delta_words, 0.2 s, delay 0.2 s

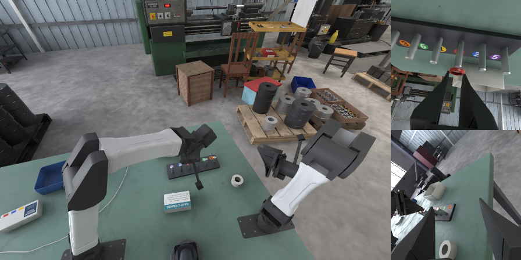R 291 520 437, -73 20 65, 65 53 55, 75. L -25 568 406, -10 77 63, -99 0 -16, 23. Camera 1510, 0 69 73, 100 0 0

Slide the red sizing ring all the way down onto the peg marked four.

R right 0 L left 2 down 4 near 1 tipaway 0 close 2
